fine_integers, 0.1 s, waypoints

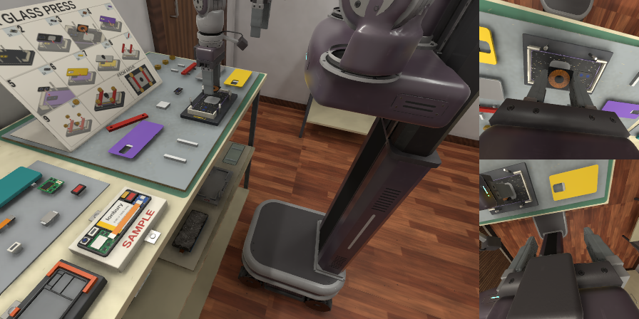R 314 -157 1057, 0 0 -100, 0 -100 0, 94. L 412 -4 916, -1 0 -100, 0 100 0, 44. Base. Camera 141 636 1253, 18 -71 -68, -95 -30 6
31387,-15695,105703,-31411,1,29,9400,41180,-437,91630,69,-31332,-49,4375,0,0,0

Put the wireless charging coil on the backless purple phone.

31366,-15650,105713,-31417,1,14,9400,41155,-472,90490,-67,-31290,8,3387,69,43,-3
